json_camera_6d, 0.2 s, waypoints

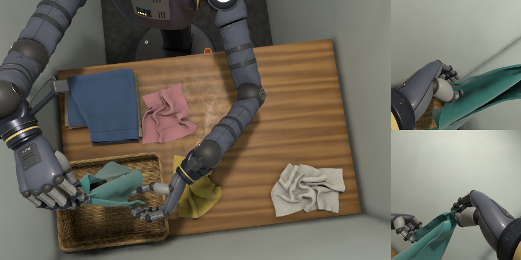R -223 125 549, 36 67 65, 37 54 -76, 0, tips 19 49 121, 23 61 127, 3 54 125, -12 50 122, -28 51 109. L -152 187 725, -99 11 8, -10 -99 10, 27, tips 15 -25 124, 21 -68 125, 4 -67 125, -13 -67 122, -28 -71 110. Base. Camera 1169, 0 -10 -100
{"right": {"position": [-0.223, 0.125, 0.549], "rotation": [0.855, -0.516, 0.055, 0.373, 0.537, -0.757], "gripper": 0.000, "thumb": [0.019, 0.049, 0.121], "index": [0.023, 0.061, 0.127], "middle": [0.003, 0.054, 0.125], "ring": [-0.012, 0.050, 0.122], "little": [-0.028, 0.051, 0.109]}, "left": {"position": [-0.152, 0.187, 0.725], "rotation": [-0.089, -0.088, -0.992, -0.101, -0.990, 0.096], "gripper": 0.027, "thumb": [0.015, -0.025, 0.124], "index": [0.021, -0.068, 0.125], "middle": [0.004, -0.067, 0.125], "ring": [-0.013, -0.067, 0.122], "little": [-0.028, -0.071, 0.110]}, "base": [0.000, 0.000, 0.000]}

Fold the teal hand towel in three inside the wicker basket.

{"right": {"position": [-0.223, 0.125, 0.548], "rotation": [0.855, -0.516, 0.054, 0.372, 0.537, -0.757], "gripper": 0.000, "thumb": [0.021, 0.080, 0.100], "index": [0.019, 0.031, 0.112], "middle": [0.004, 0.042, 0.119], "ring": [-0.013, 0.050, 0.122], "little": [-0.028, 0.051, 0.109]}, "left": {"position": [-0.152, 0.187, 0.725], "rotation": [-0.089, -0.088, -0.992, -0.101, -0.990, 0.097], "gripper": 0.021, "thumb": [0.015, -0.029, 0.124], "index": [0.021, -0.064, 0.125], "middle": [0.004, -0.062, 0.125], "ring": [-0.013, -0.061, 0.122], "little": [-0.027, -0.065, 0.110]}, "base": [0.000, 0.000, 0.000]}
